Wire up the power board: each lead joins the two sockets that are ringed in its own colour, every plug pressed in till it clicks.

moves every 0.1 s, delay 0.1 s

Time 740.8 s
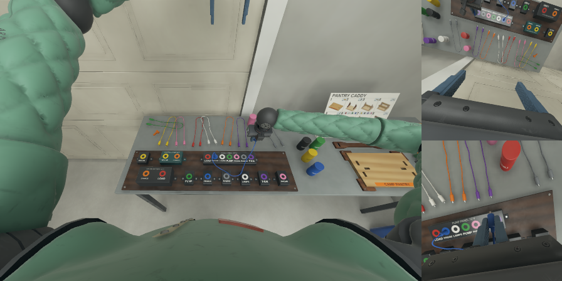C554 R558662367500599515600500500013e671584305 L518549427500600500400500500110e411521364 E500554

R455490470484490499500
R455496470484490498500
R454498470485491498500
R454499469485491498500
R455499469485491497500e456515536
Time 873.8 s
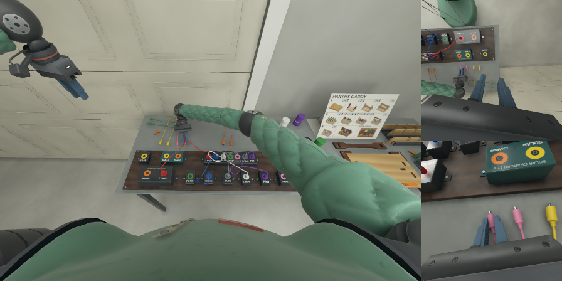C554 R459703390510576436401500485013e548614353 L386583357500600500404500528026e310546259 E500554

R501481499503496501500
R501467499504493501500e501482510
R502457501505490501500e502475512
R500448504506487502500e500470514
R501444507507486502500e499467514
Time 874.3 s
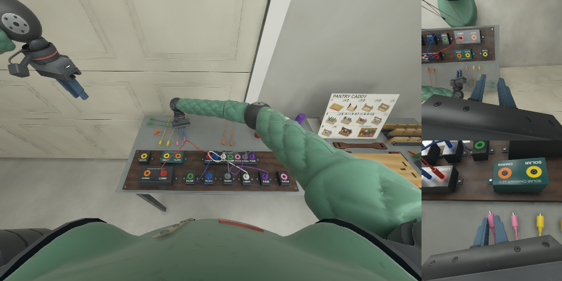C554 R459689391516581443404500473013e553607357 L386583357500600500404500528026e309546258 E500554

R500442509507485503500e498466513
R500443511507485503500e496466512
R501443512507484504500e497466511
R501443512507484504500e498465510
R501444512506485504500e498466508
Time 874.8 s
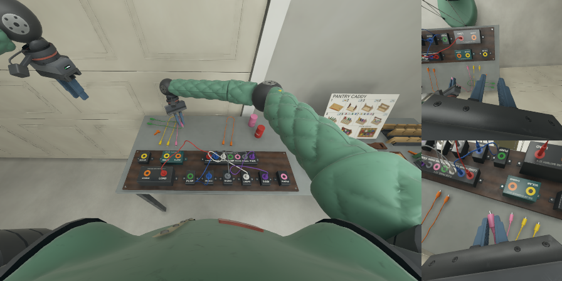C554 R459660397524588460415500448013e558588364 L386583357500600500404500528026e310546258 E500554

R500443512506484505500e497466508
R500443512506484505500e499466506
R501443511506485506500e499468506
R501443511506485506500e499467505
R501445511505485506500e500455504
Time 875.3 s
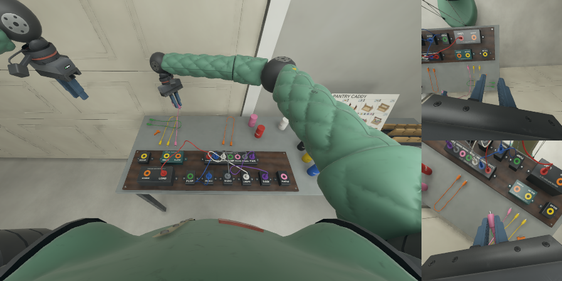C554 R458630403525594478433500426013e563568369 L386583357500600500404500528026e310546258 E500554

R500444512505484507500e500453503
R501443512504485507500e501461502
R501444511504485507500
R501444512504485507500
R501443512503484508500
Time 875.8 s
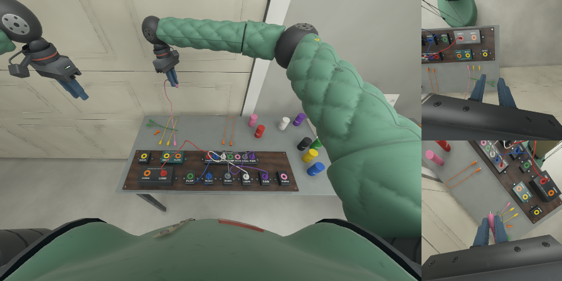C554 R458602410517598492456500410013e568547370 L386583357500600500404500528026e309546258 E500554

R502444511503485508500e500478499
R502442512503484508500e500476498
R502444511502484508500e499480498
R508450512501484509500e505487498
R514460511501485508500
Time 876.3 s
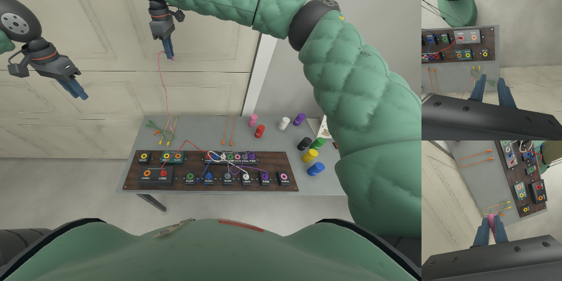C554 R458573417504600499484500401013e573534369 L386583357500600500404500528026e309546258 E500554

R513475507501490506500
hold
hold
hold
hold
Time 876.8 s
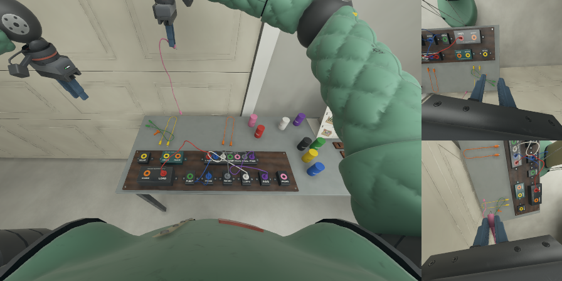C554 R461565420497600500496500400013e578531368 L386583357500600500404500528026e309546258 E500554

hold
R503498498
R505498498
hold
hold
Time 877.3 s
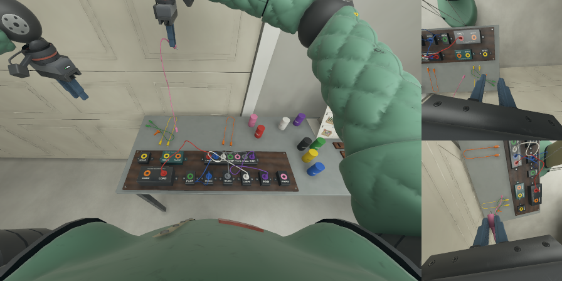C554 R462565420497600500496500400013e579531368 L386583357500600500404500528026e309546258 E500554

R501498498
hold
hold
R520498503500493504500
R540500506500486507500
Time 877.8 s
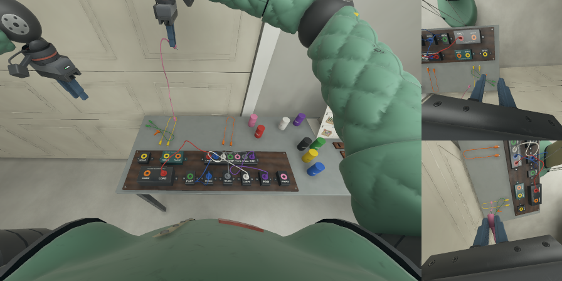C554 R462565419497600500497500400013e579531368 L386583357500600500404500528026e309546258 E500554

R552511506499483509500e544524495
R549523501499483509500
R542535497498484509500
R532540493498484508500
R527544490497484508500e527541491
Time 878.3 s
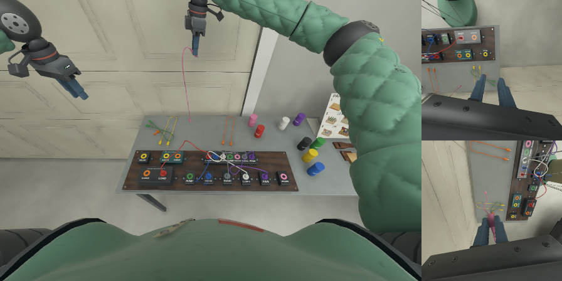C554 R485576421482598495526500403013e602544364 L386583357500600500404500528026e308546258 E500554

R526547488497484508500e525540490
R526547488497485508500e523537489
R528548488496485507500
R529547489496485507500
R528547489495485507500
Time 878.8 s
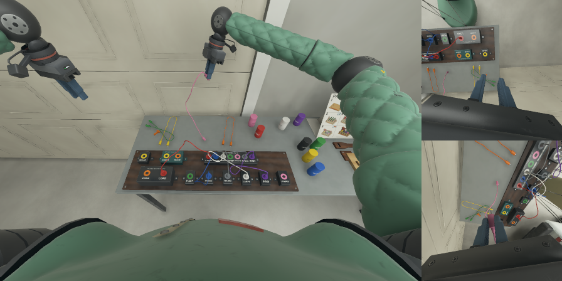C554 R500604416471594481554500416013e621567356 L385583357500600500404500528026e309546258 E500554

R527548488495484507500
R527547486495484506500e510531488
R526545482494484506500e509527488
R528543478494484506500e509526488
R528540471493484505500
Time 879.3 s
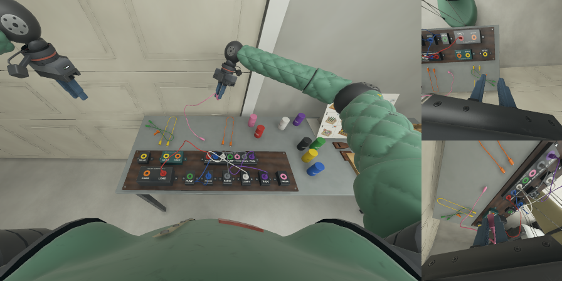C554 R512627409469588465574500433013e628580349 L385583357500600500404500528026e308546258 E500554

R528536467493485505500
R527534463493484505500
R527533461493484504500
R526532461493484503500e508516488
R527532461492484503500e506515489
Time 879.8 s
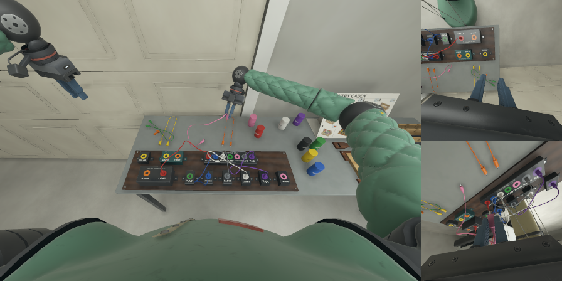C554 R527647389475579444591500459013e638594339 L385583357500600500404500528026e308546258 E500554

R527532461492484503500e505515489
R526533461492484502500e504516489
R526534462492484502500e502516491
R524535465492485501500
R518536473493487501500
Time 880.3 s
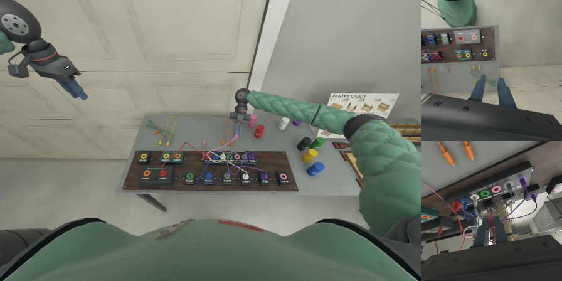C554 R540666370490569428599500487013e643601332 L385583358500600500404500528026e308546258 E500554

R511536483494489500500
R506529492496492500500
R502520497498495500500
R501510499
hold
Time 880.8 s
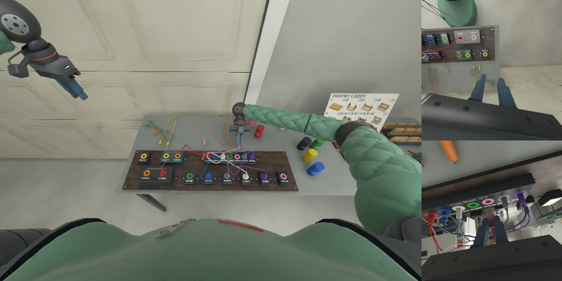C554 R543679366500564423600500499013e639607331 L385583358500600500404500528026e308546258 E500554

hold
hold
hold
hold
R500499501
hold
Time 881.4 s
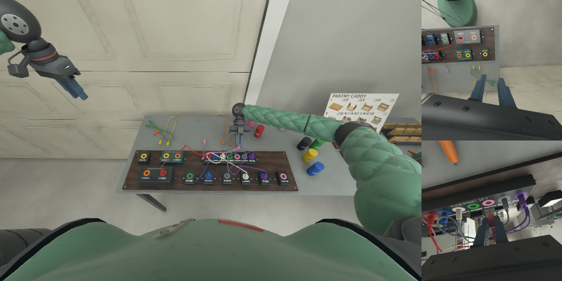C554 R543679366500564423600500499013e638608331 L385583358500600500404500528026e308546258 E500554

hold
hold
R501505499
R501512499e490504505
R501516498
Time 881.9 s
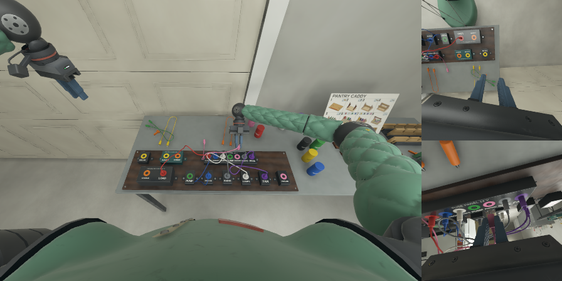C554 R543681366499564423600500499013e638608332 L385583358500600500404500528026e308546258 E500554

R501515496
R501511489
R501505484
R501500482
R501498484
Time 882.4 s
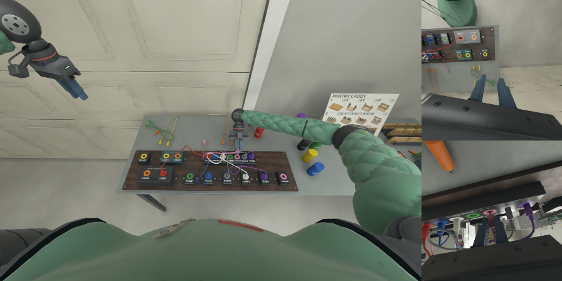C554 R543687361499564423600500499013e639611329 L385583357500600500404500528026e308546258 E500554

R500498491
R500500497
R501502499
R501504499
R501504499
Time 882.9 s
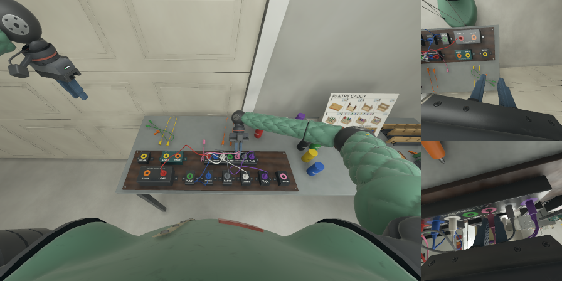C554 R543688359499564423600500499013e639612328 L385583358500600500404500528026e308546258 E500554

R501504499
hold
hold
hold
hold
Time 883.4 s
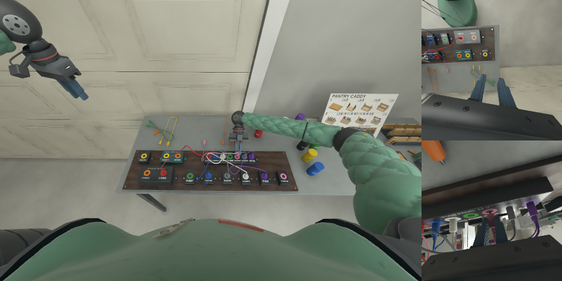C554 R543688359499564423600500499013e639612329 L385583358500600500404500528026e308546259 E500554

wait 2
R502502499
R502502498
R502501498
R501501498
R501501499
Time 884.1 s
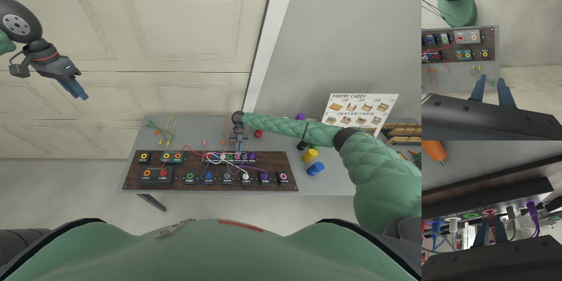C554 R543688359499564423600500499013e639612329 L385583358500600500404500528026e308546259 E500554

hold
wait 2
R501502499
hold
R501502498
hold
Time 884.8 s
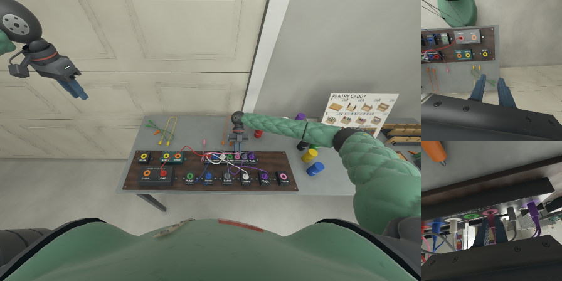C554 R542689359499564423600500499013e639612329 L385583358500600500404500528026e308546259 E500554

R502502499
R502503499501500500500
R501503499
R501503499502500500500
R501504499
R501504499
R501505499
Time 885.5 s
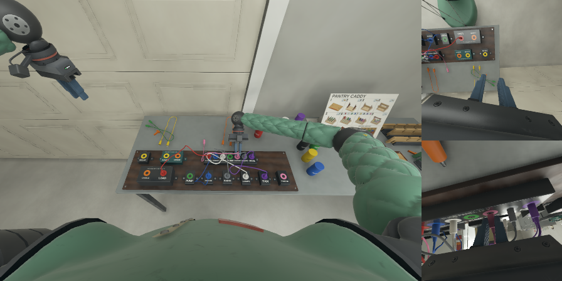C554 R542689359499564423600500499013e638613329 L385583358500600500404500528026e308546259 E500554

hold
R501504498
R501505498
R501506498501499500500
R501507498
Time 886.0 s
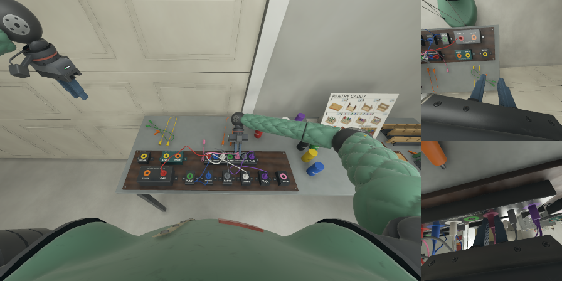C554 R542690359499564423600500499013e638613329 L385583358500600500404500528026e308546259 E500554

hold
R502508498502500499500
R502508498501500499500
R503508497
R503507497501500499500
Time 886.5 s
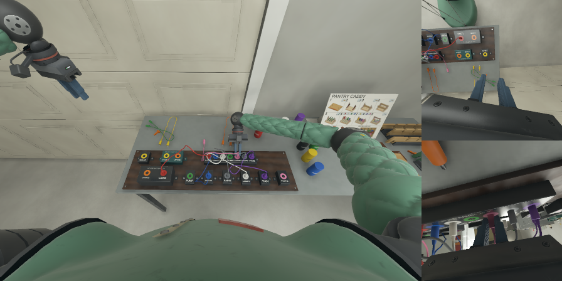C554 R542690360501563422600500500013e637613330 L385583358500600500404500528026e309546260 E500554

R503507497500500499500
hold
R502507496500500500500
hold
R502507496500500500500
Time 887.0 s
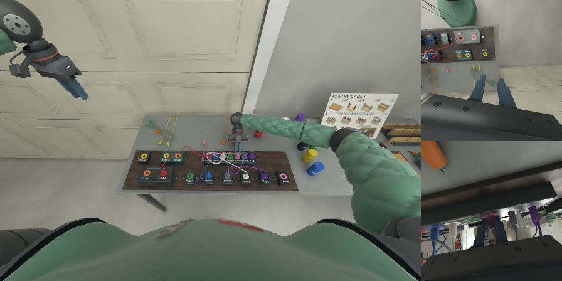C554 R543691359501561421600500501013e637614329 L385583358500600500404500528026e309546259 E500554

hold
hold
R501499499500500500500
hold
hold
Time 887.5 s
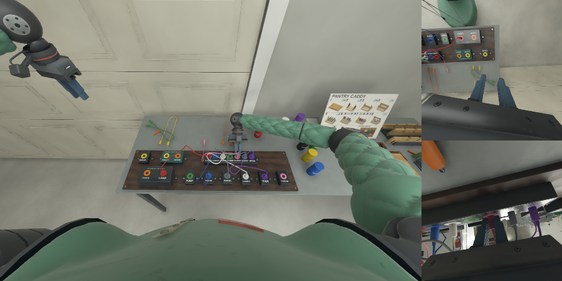C554 R542691359501560420600500501013e636614329 L385583358500600500404500528026e308546259 E500554

hold
hold
hold
R501498499
R501497499
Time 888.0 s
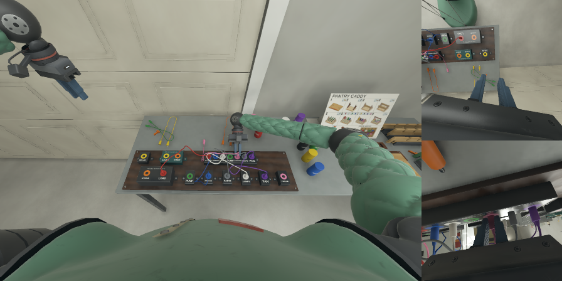C554 R542691359501560420600500501013e636614329 L385583358500600500404500528026e308546258 E500554

hold
hold
hold
R501498499500500500500
hold
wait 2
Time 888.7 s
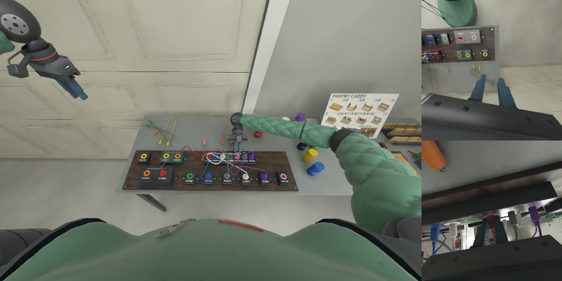C554 R542691359501561420600500501013e636614329 L385583357500600500404500528026e308546258 E500554

R501498499500500500514
hold
hold
hold
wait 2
R501497500
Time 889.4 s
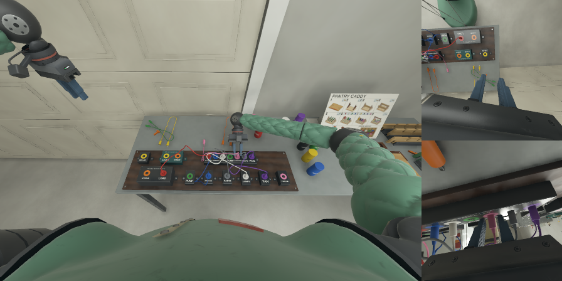C554 R542690359501561420600500501027e636614329 L385583358500600500404500528026e308546258 E500554

R501491502503500500500
R501482506507500500500
R500474509511500500500
R498470511514500501500
R493468512516500501500
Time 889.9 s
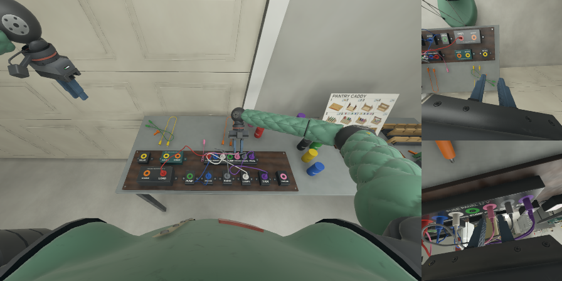C554 R542681362501571430600500501027e641608329 L385583358500600500404500528026e308546258 E500554

R488468512518500500500e504481508
R482472510518500500500e500483510
R479475510518500500500
R477478509518501500500
R475481509519501500500
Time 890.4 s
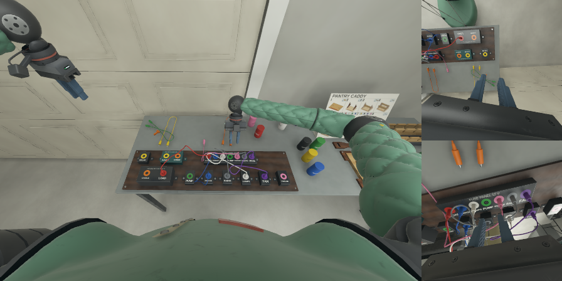C554 R533668368501589454600500501027e643601332 L385583358500600500404500528026e308546258 E500554

R474485509519500501500
R473487509518500501500
R472491509518500500500
R471495510519500500500
R470499510519500500500
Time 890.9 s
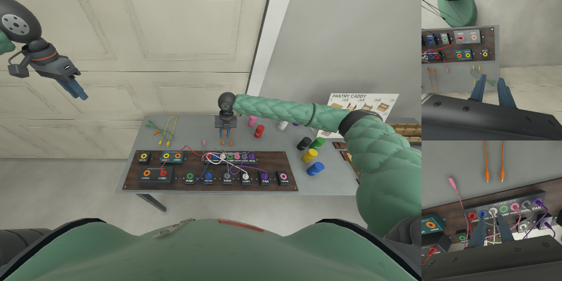C554 R517662374500599489600500500027e636598338 L385583358500600500404500528026e308546258 E500554

R472503509518500500500
R472507509518500500500
R475511509519500501500
R476514508519500501500
R477518508519501500500
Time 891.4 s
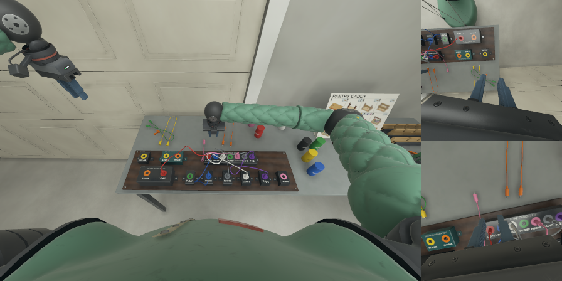C554 R503667380500597523600500500027e627603342 L385583358500600500404500528026e309546258 E500554

R479520507518501500500
R480524507519500500500
R481527507519500500500
R485529505518500500500
R491532502516500500500
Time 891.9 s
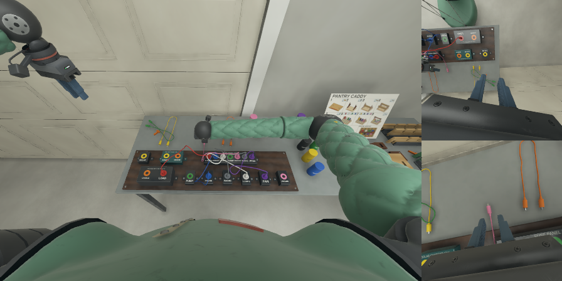C554 R493679383500587550600500499027e618610343 L385583358500600500404500528026e309546259 E500554

R496529501513500500500
R500523499509500500500
R501515499506500500500
hold
R501501499
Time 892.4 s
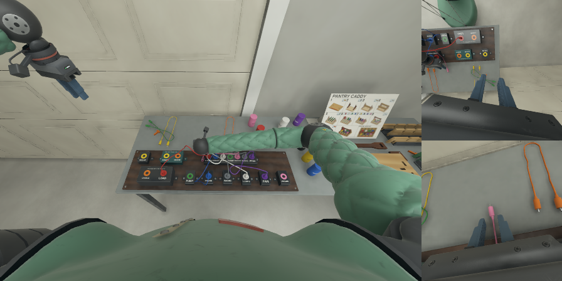C554 R491691384501576565600500499027e613619340 L386583358500600500404500528026e309546259 E500554

hold
hold
R501498499
hold
hold
R501498499
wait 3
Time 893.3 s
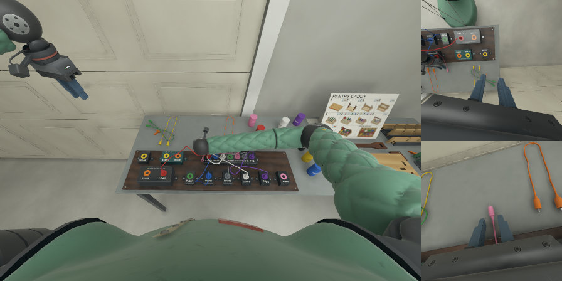C554 R491691384501576565600500499027e613619340 L385583358500600500404500528026e309546259 E500554

R501504504
R501511510e493500503
R500516515
R499517517500499501500
R500515514
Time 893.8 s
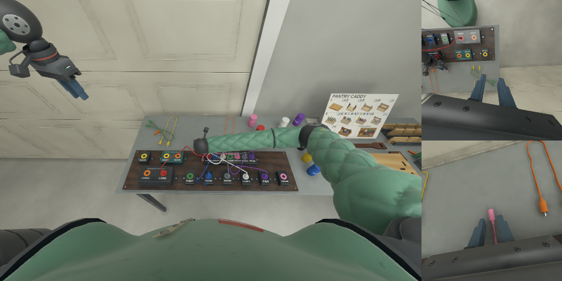C554 R491696389501576565600500499027e612619341 L385583358500600500404500528026e309546259 E500554

R502511509
R501509504
R501508502
R501504501
hold
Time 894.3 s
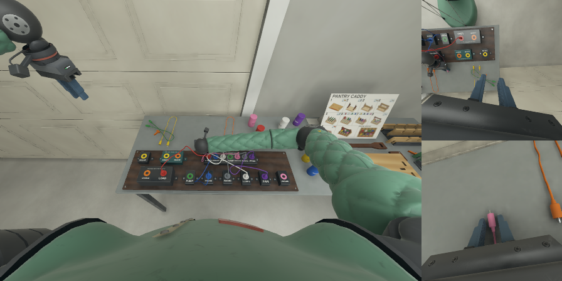C554 R491703393500576564600500500027e610621340 L386583358500600500404500528026e309546259 E500554

hold
hold
hold
R500500500
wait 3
R500500500500500500473
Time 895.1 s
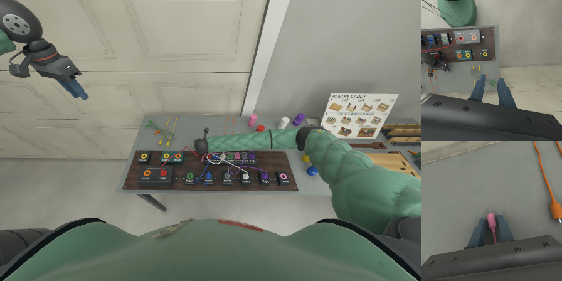C554 R491703394500576564600500500027e610622340 L385583358500600500404500528026e309546259 E500554

hold
R501500499
hold
R502496499
R502488499498500500500
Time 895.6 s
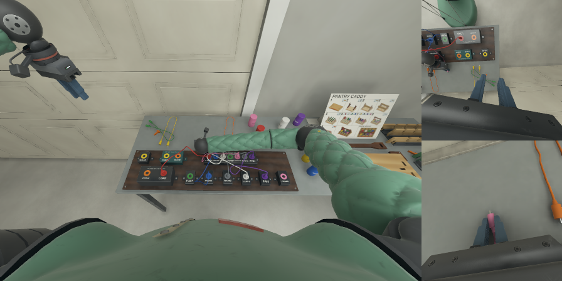C554 R491703394500576565600500500013e610622340 L386583358500600500404500528026e309546259 E500554

R501476499496500500500
R502465499494500500500
R504456497493500500500
R508450496491500500500
R511448495490500500500
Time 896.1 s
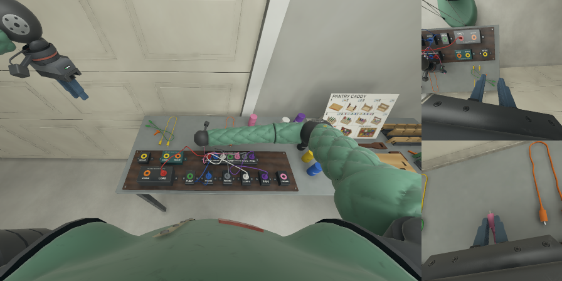C554 R491689393500581558600500500013e613615343 L385583358500600500404500528026e309546259 E500554

R514446495490500500500
R515447494489500500500
R516446494489500500500
R516448494489500500500
R516447493489500500500e511469507
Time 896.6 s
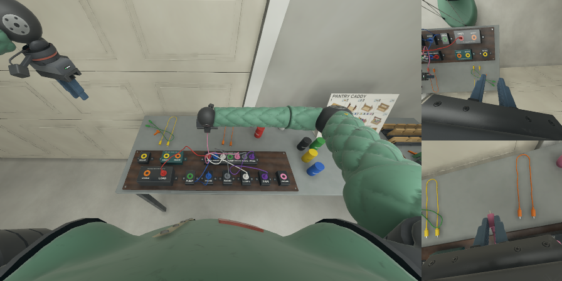C554 R498663391500590543600500500013e622600346 L385583358500600500404500528026e309546259 E500554

R516446494489500500500
R516447494490500500500
R517448494489501500500
R517446493489501500500
R521451491488500500500
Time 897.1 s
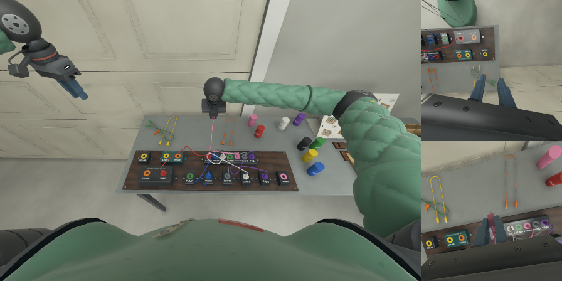C554 R507632387500597522600500500013e631582348 L385583358500600500404500528026e309546258 E500554

R529457488488500500500
R539469484487500500500
R547483481487500500500
R551496479488500500500
R553503478488500500500
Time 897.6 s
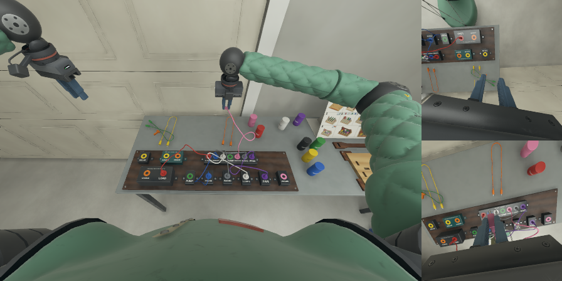C554 R525616380499600501600501500013e647575338 L385583358500600500404500528026e309546258 E500554

R551506479489500500500
R550506479489500500500
R551506478489500499500e533495468
R552506478489500499500
R552506478489500500500
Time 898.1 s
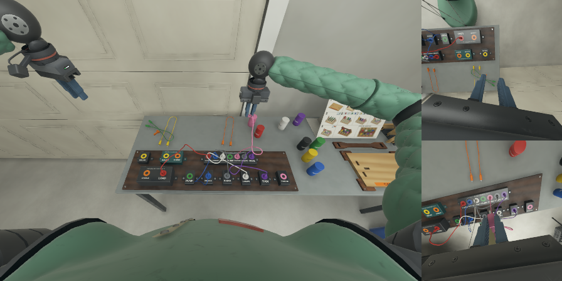C554 R551620369500598481600500500013e665573320 L385583358500600500404500528026e308546258 E500554

R552506478489500500500
R550507478489500500500
R550509478489500500500
R547514476489500500500
R542520474489500499500
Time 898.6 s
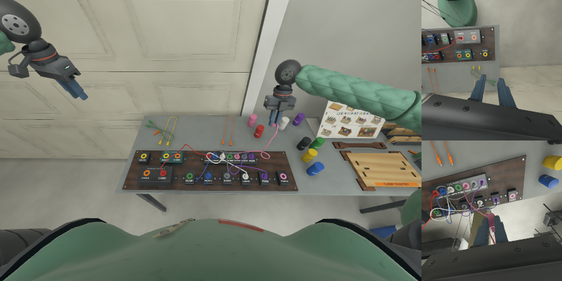C554 R575624359499593464600501500013e677572304 L385583358500600500404500528026e308546258 E500554

R535528472488500499500e511501479
R527535471489500500500
R523540470489500500500
R520543470489500500500
R519543471489500500500
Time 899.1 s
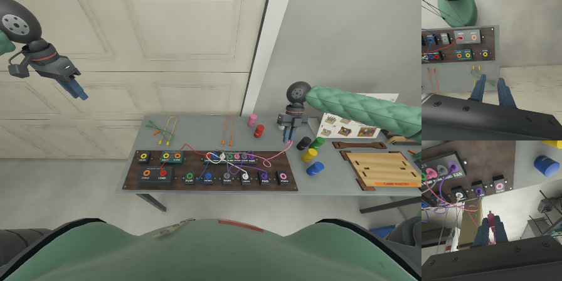C554 R593642344499583444600500499013e684575289 L384583358500600500404500528026e308546259 E500554

R518541471490500500500
R518543471490500500500
R516543473490500500500
R513542479491500500500e495515503
R508540486493500500500e492516509
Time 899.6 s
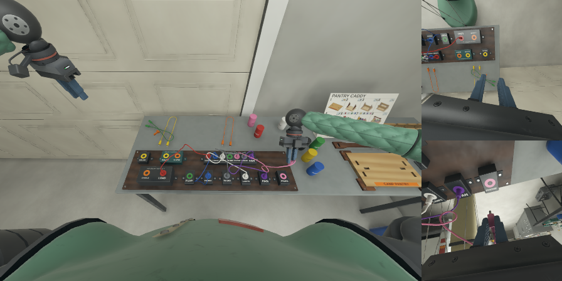C554 R601663331499571430600500499013e685581284 L384583358500600500404500528026e307546259 E500554

R504533493495500500500
R501524497497500500500
R501513499
R500505499500499500500
hold
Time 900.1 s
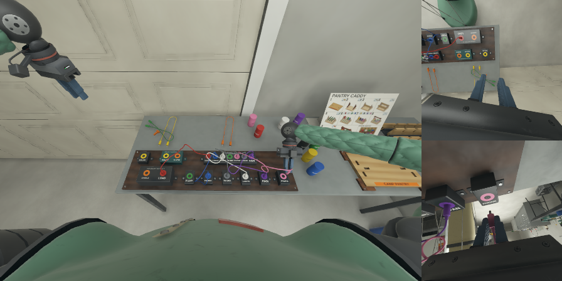C554 R603679327499565424600500499013e682587287 L384583358500600500404500528026e307546259 E500554

R500499499500500500500
hold
R501502499
R501508499
R501513499
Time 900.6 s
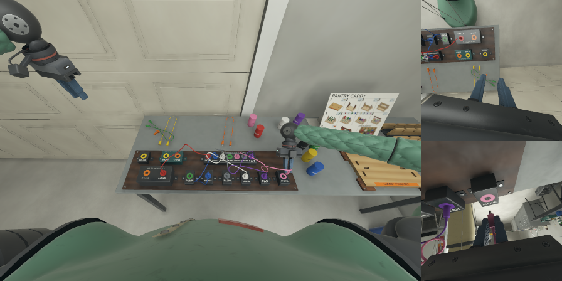C554 R603679327499565424600500499013e682587287 L384583358500600500404500528026e308546259 E500554

R500514500
R500513500
R500510499
R500509499
R500508499
